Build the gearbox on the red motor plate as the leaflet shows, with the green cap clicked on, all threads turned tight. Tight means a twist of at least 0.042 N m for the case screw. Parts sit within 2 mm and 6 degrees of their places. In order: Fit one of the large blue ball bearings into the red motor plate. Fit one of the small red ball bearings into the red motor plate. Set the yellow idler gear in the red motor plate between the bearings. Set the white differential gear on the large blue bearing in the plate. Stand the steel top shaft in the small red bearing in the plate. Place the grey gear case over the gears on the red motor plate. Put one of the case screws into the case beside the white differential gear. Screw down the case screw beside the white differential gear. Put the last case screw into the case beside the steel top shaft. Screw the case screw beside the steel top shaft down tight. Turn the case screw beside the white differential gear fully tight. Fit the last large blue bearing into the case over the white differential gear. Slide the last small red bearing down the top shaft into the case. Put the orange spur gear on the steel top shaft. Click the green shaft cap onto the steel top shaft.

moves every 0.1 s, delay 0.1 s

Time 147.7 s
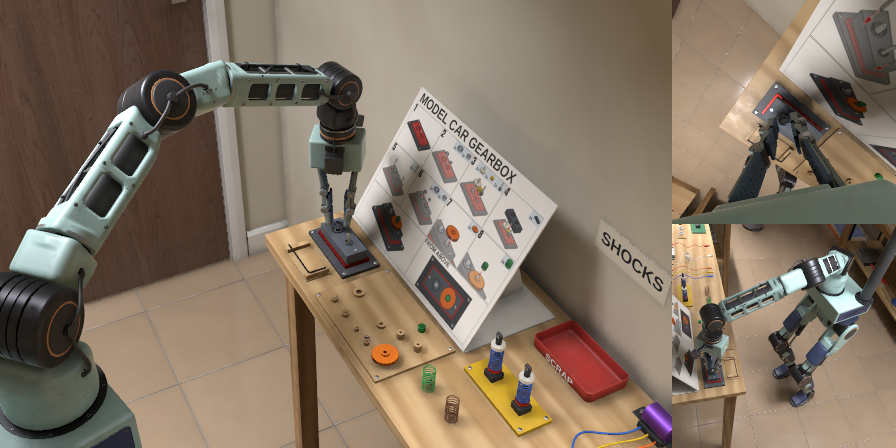C539 R494761582500600499599500484013e428668528

R500505500
R500507500
R500509500
R500512499
R499514499
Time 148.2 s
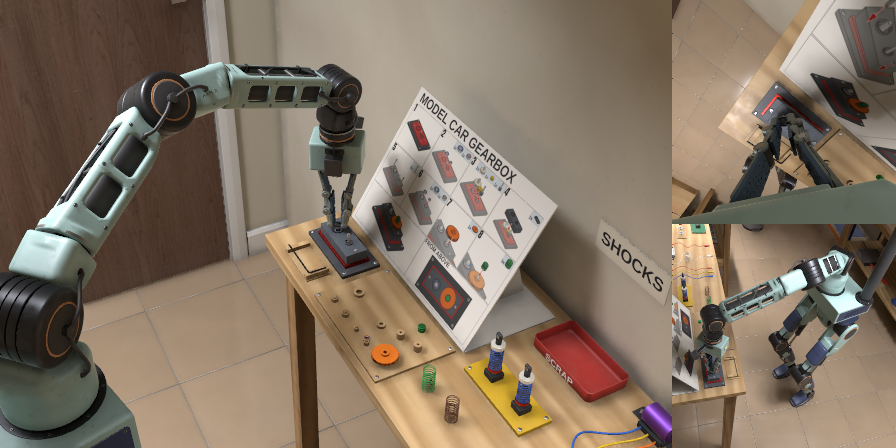C539 R494763582501600500599499484013e428668529

R499516499
R499517499
R499516499
R499517499
R500516499
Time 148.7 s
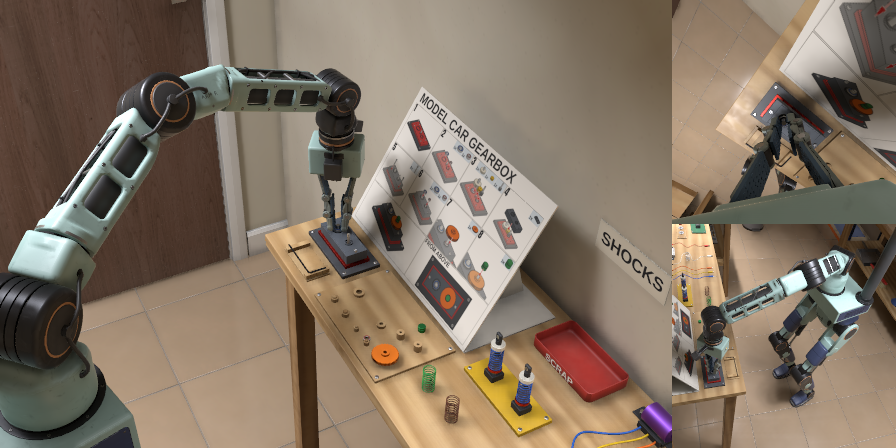C539 R494764582501600500599499484013e428669529

R500510499
R500505500
R500503500
R500501500
hold
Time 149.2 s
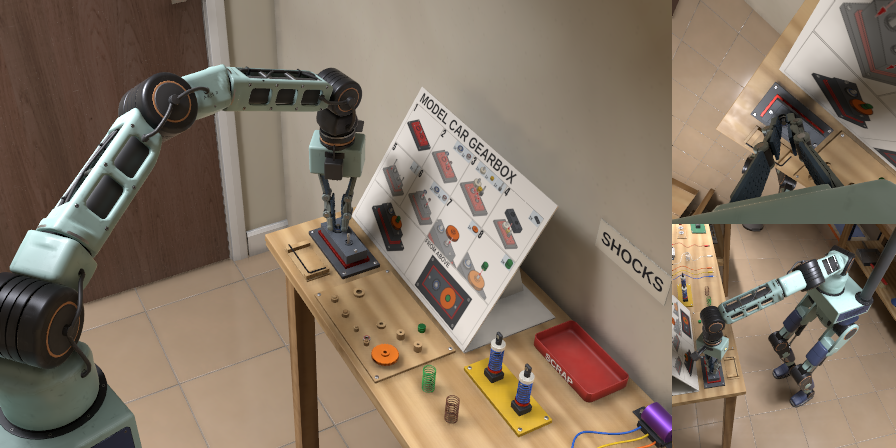C539 R494764582500600499599500484012e428669529

hold
R500494500500500500522
R500487499
R501477494
R503474485
R506484469e493476492
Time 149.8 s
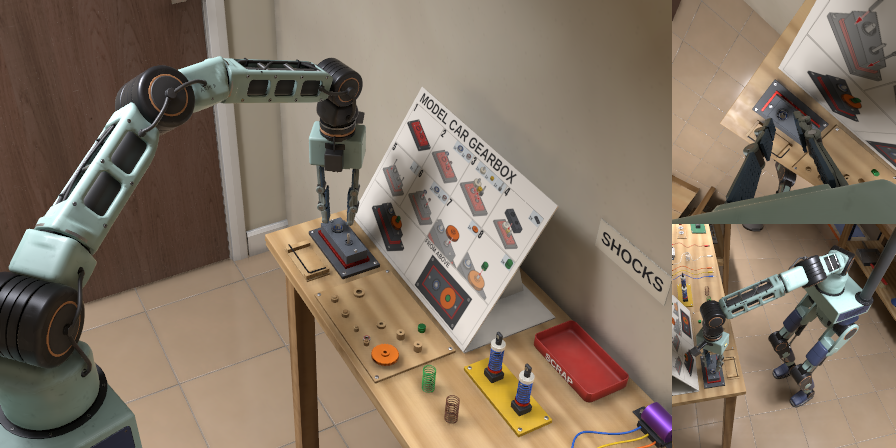C539 R494756579500600500599500484034e427663527

R508498455e493476491
R509505449
R509506449
R509506447
R509506448
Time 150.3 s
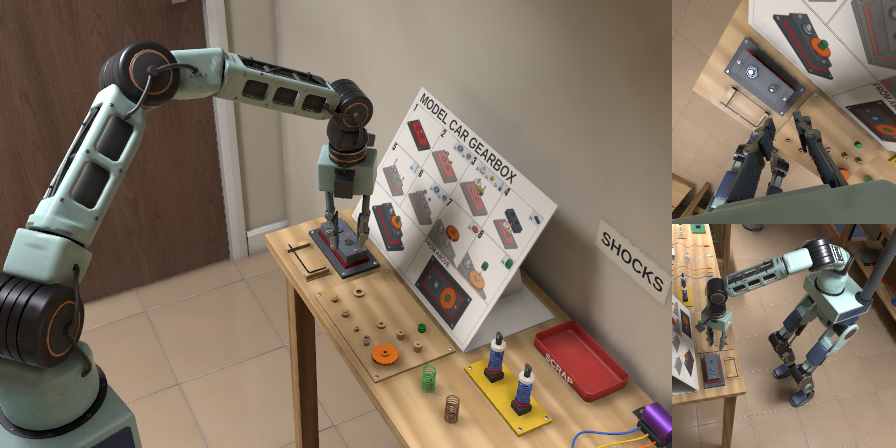C539 R500757550500600500599500484034e426650520

R509506450
R510507448
R510506449
R509506451
R507510457
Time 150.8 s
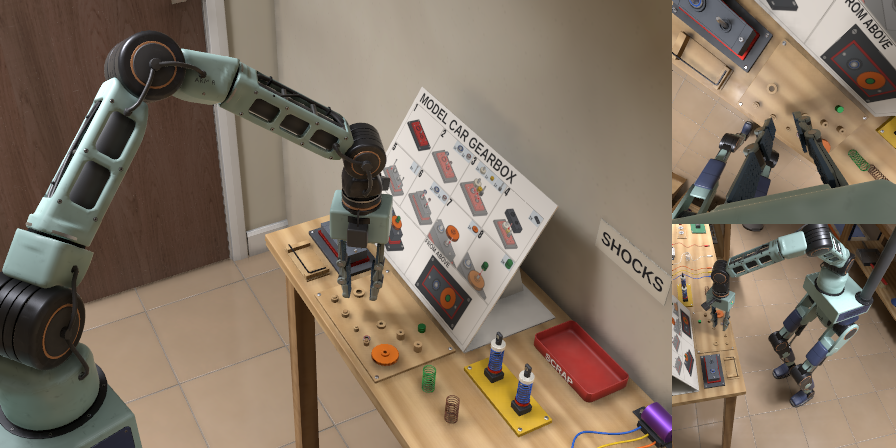C539 R504760525500600500599500484034e431643511

R506514466
R504514481
R501512493
R500508499
hold
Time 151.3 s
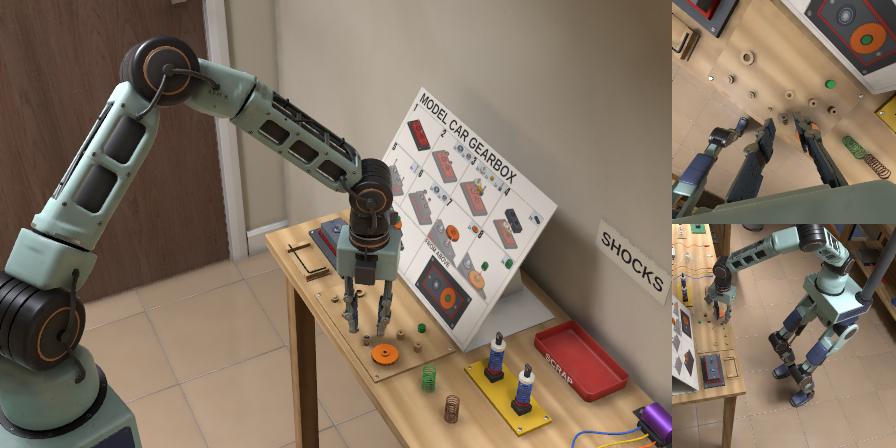C539 R506766515500600499599500484034e436644509

hold
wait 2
R500503501500500500486
R500507501
R500510500
R500511500
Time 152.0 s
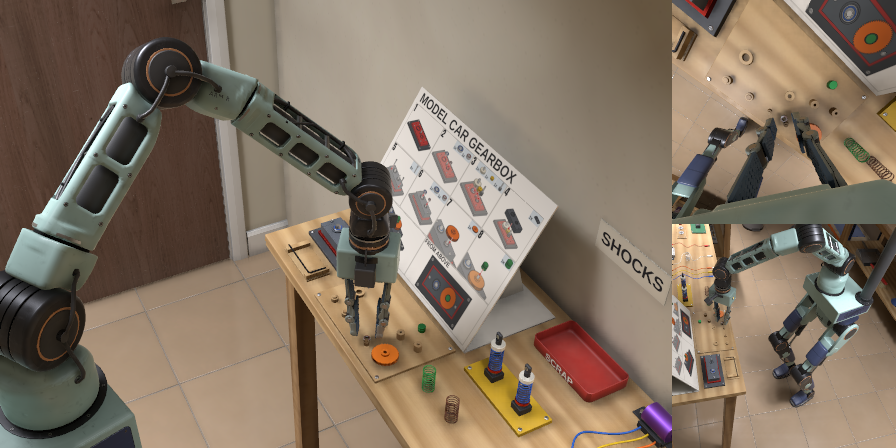C539 R506769515500600499599500484020e436645510

R499510500
R500507500
R500503500
hold
hold
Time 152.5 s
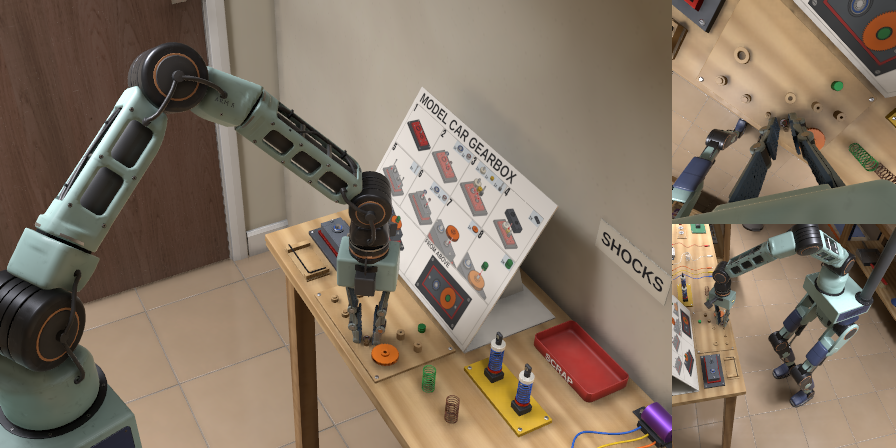C539 R506772515500600499599500484020e437646511

R500501500500500500489
hold
hold
hold
R500499500
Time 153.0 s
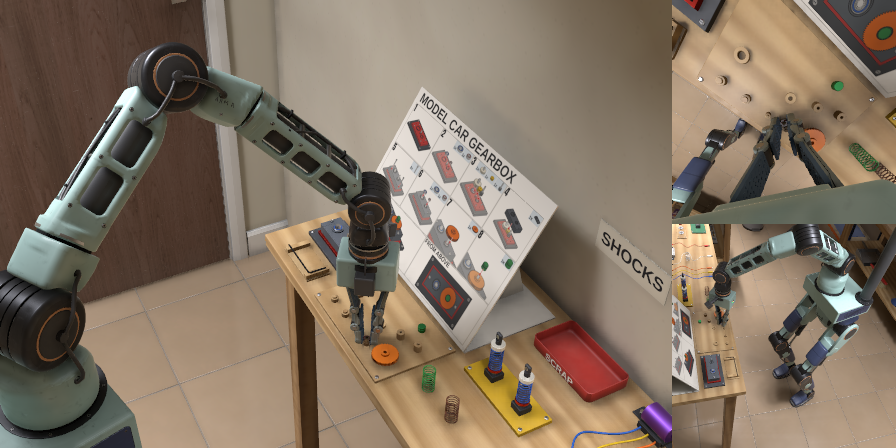C539 R506772515500600499599500484012e437646511

R500491500500500500497e496498501
R500482501500500500497
R499474507500500500505
R499470515
R496476532
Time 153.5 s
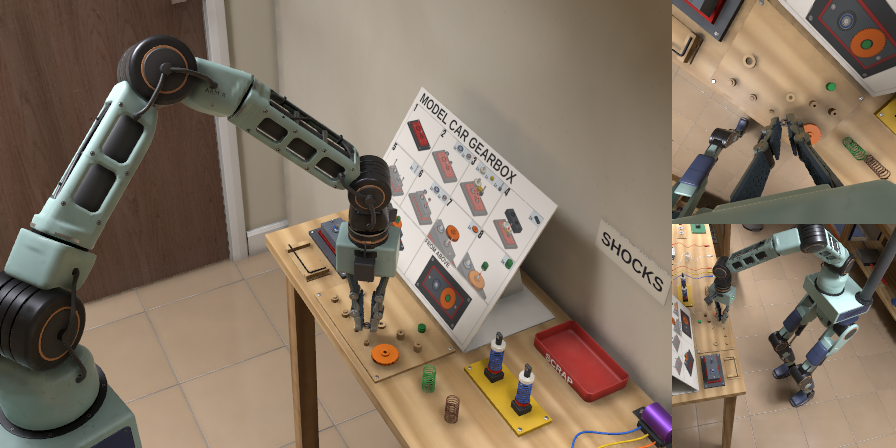C539 R506761518500600500599500484012e433642510

R494487545
R493493552
R493494553
R494494552
R494494553
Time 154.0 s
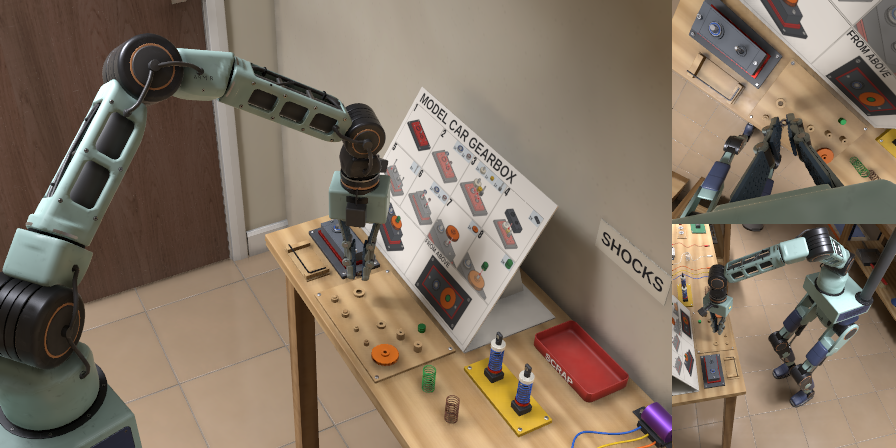C539 R502756548500600498599500484012e428648518

R493494552
R493494551
R495499544
R496505535
R498510521
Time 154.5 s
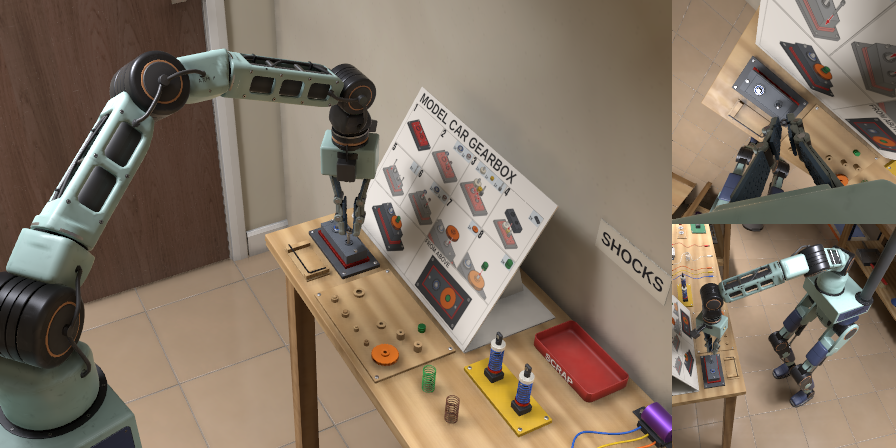C539 R499755570500600498599500484012e428660525

R500510508
R501507501
hold
hold
hold
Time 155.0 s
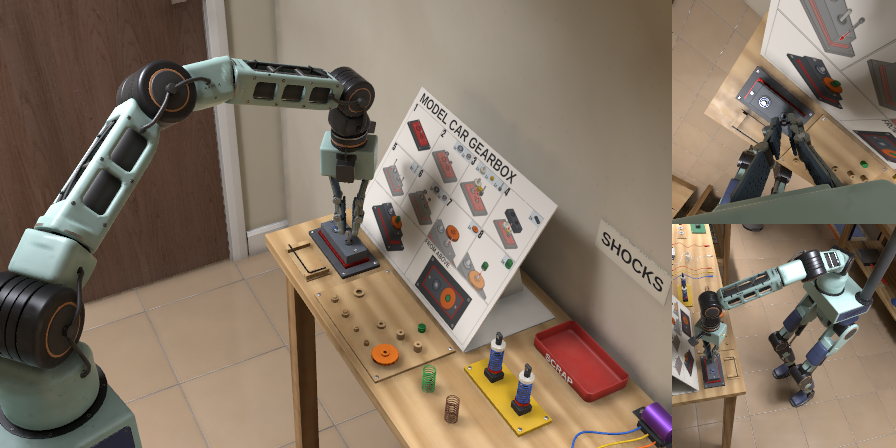C539 R499758572500600499599500484012e429662525

hold
R499502500
R499504500
R500506500
R500506499
hold
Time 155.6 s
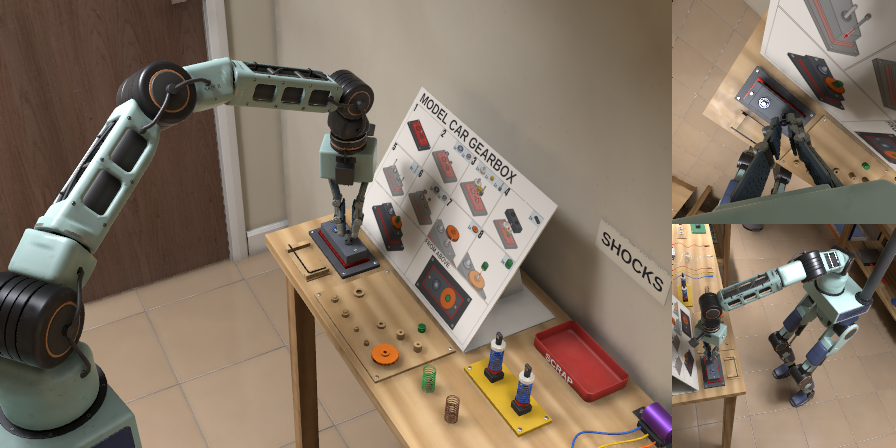C539 R499760572500600499599500484012e429662526

hold
R500502500
R500501500500500500510
R500501500500500500507
R500500500
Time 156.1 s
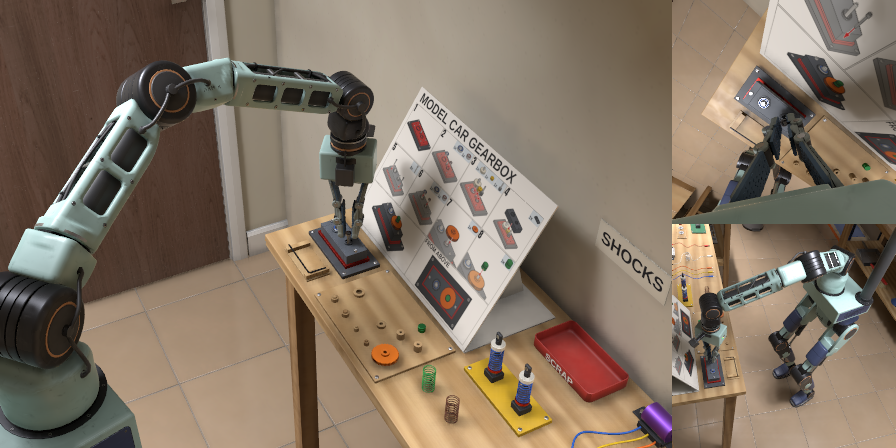C539 R499760572500600499599500484019e429662526

R500499500
R500498500
R500497500
R500496500
R500495499
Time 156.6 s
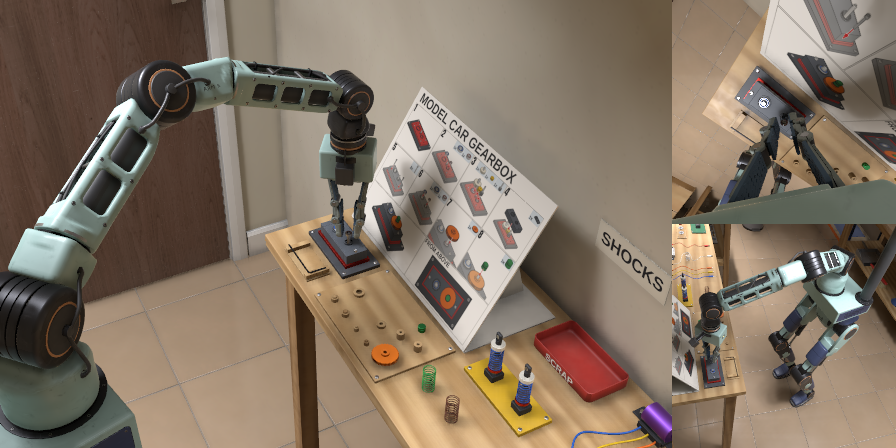C539 R499759572500600499599500484019e429662525

R500496499
hold
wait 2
R500500500500500500490
R500501500
hold
